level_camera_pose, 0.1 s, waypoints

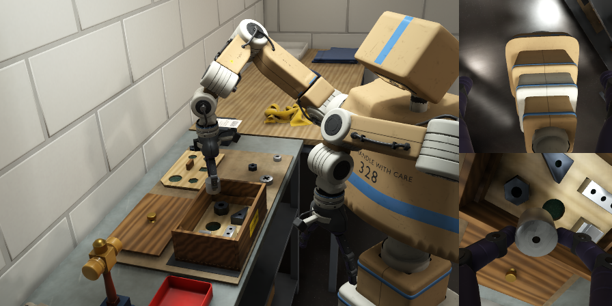R -87 650 1115, 1 100 1, 18 1 -98, 34, tips 0 -25 145, 0 26 146. L 169 668 785, 0 100 0, -56 0 83, 126, tips 0 75 146, 0 -74 147. Camera 815, -3 45 89, 100 6 0
R478663529501600501518501402034t500500500i500500500 L542667446500600500444500583126t500500500i500500500

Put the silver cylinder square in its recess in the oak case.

R477666523500600500520501402020t500534484i500451471
